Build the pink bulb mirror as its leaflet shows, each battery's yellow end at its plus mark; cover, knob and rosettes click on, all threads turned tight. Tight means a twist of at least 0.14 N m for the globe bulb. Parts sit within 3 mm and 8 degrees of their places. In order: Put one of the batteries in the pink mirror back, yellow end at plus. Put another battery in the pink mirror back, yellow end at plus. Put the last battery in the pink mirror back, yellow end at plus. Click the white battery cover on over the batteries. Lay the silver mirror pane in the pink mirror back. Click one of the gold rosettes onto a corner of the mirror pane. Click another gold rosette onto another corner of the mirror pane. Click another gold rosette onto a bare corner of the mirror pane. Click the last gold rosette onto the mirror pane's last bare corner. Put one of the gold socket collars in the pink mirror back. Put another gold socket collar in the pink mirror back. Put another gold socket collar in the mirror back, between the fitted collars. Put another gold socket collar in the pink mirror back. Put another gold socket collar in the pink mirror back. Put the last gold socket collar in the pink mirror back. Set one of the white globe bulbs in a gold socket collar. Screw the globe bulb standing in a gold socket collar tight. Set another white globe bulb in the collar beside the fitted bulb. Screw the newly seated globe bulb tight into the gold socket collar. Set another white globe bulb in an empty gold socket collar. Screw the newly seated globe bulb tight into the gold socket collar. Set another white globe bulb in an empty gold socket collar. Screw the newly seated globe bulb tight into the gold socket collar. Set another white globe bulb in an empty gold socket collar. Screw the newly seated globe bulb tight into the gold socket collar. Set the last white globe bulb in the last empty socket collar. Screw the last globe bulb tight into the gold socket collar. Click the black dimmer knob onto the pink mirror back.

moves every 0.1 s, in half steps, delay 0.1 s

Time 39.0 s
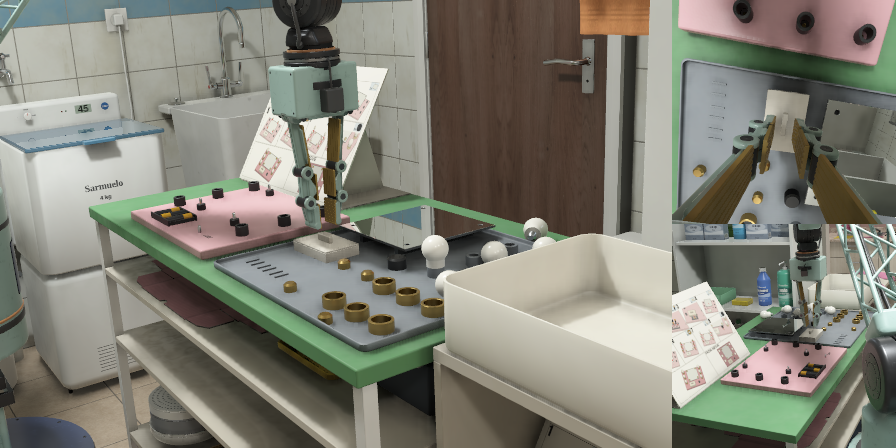C516 R490594581500600500583500556026e401445622

R500530502
R500524500
R500514500
R500504500
hold
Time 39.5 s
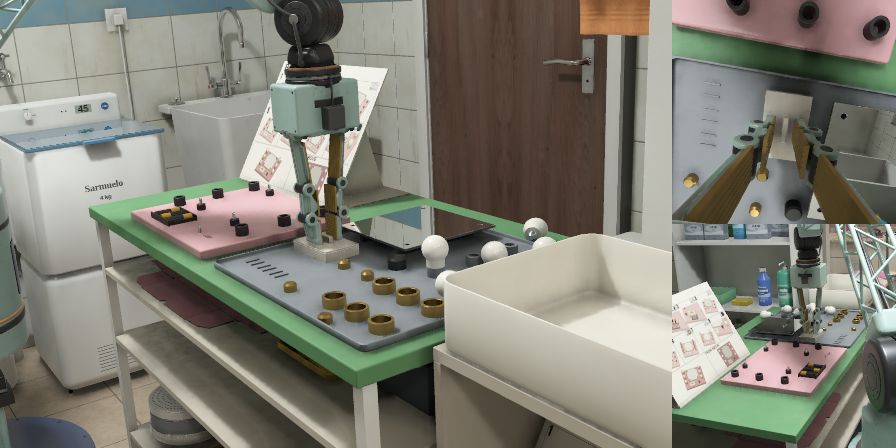C516 R490600581500600500583500556026e402447621

R500502500500500498474
hold
R500500500500500500500
hold
hold
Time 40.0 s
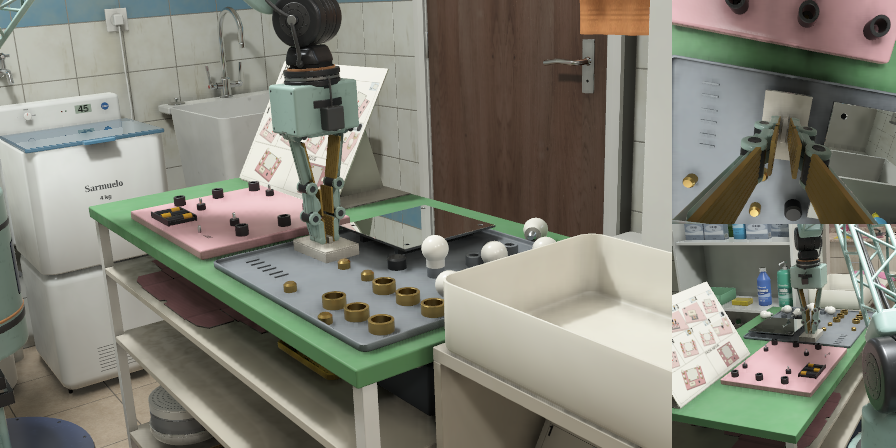C516 R490600581500600500583500556007e402447621

hold
hold
hold
R500482500
R498462500
R493438503
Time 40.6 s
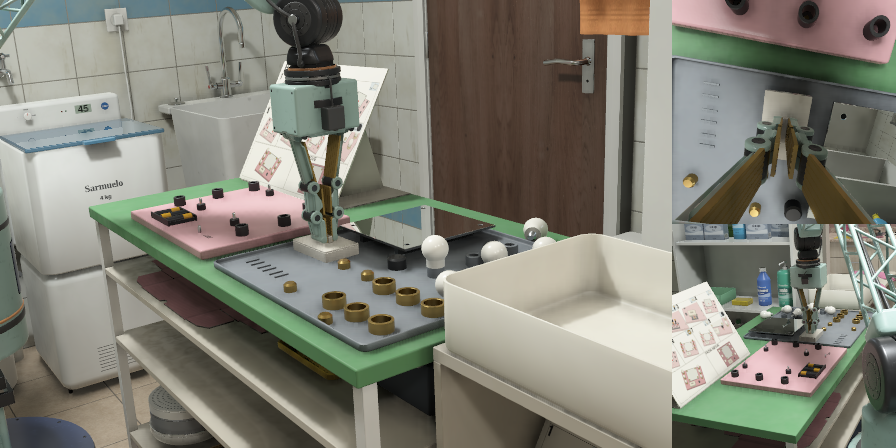C516 R490598581500600500583500556006e401445622

R484432511
R457444531
R432468550
R416488561500502502500
R413496564
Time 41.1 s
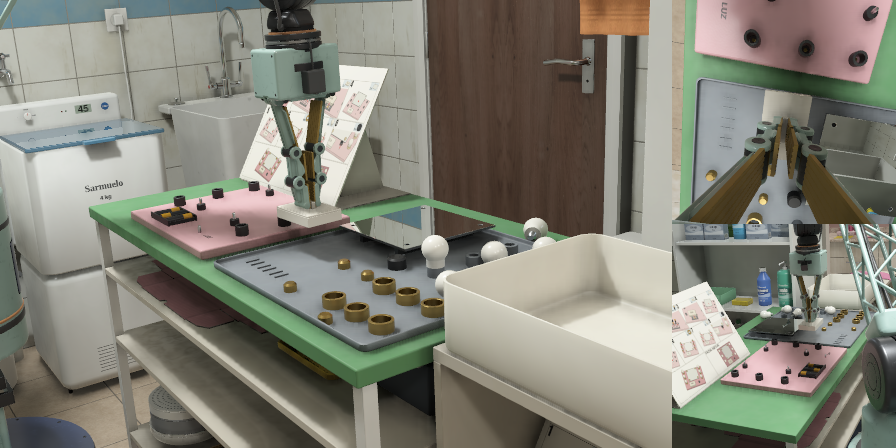C516 R482586587501600499583499556006e392434627

R415500563
R415498563
R413498564503502506500
R413500564
R413500564
